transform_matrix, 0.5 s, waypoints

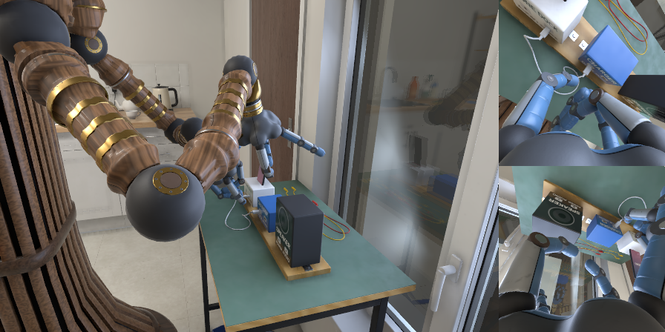R 591 -188 1067, 32 11 -94, 29 93 21, 24, tips 0 -22 163, 146 0 157, 0 22 163, -146 0 158. L 541 -27 917, 51 6 -86, 86 -6 50, 0, tips 0 -33 117, 22 0 178, 0 6 155, -22 0 179. Base. Camera 321 -972 1369, 24 91 -33, 97 -26 0
right matrix: -0.901 0.287 0.324 0.591 0.337 0.935 0.111 -0.188 -0.271 0.210 -0.939 1.067; gripper: 0.024; thumb: 0.000 -0.022 0.163; index: 0.146 0.000 0.157; middle: 0.000 0.022 0.163; ring: -0.146 0.000 0.158
left matrix: 0.022 0.861 0.508 0.541 0.996 -0.063 0.064 -0.027 0.088 0.505 -0.859 0.917; gripper: 0.000; thumb: 0.000 -0.033 0.117; index: 0.022 0.000 0.178; middle: 0.000 0.006 0.155; ring: -0.022 0.000 0.179
base: 0.000 0.000 0.000

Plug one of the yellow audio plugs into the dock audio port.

right matrix: -0.902 0.286 0.324 0.591 0.337 0.935 0.112 -0.188 -0.271 0.210 -0.939 1.066; index: 0.146 0.000 0.158; ring: -0.145 0.000 0.158
left matrix: 0.022 0.861 0.508 0.541 0.996 -0.063 0.065 -0.027 0.088 0.504 -0.859 0.916; thumb: 0.000 -0.034 0.120; middle: 0.000 0.015 0.147
base: 0.000 0.000 0.111
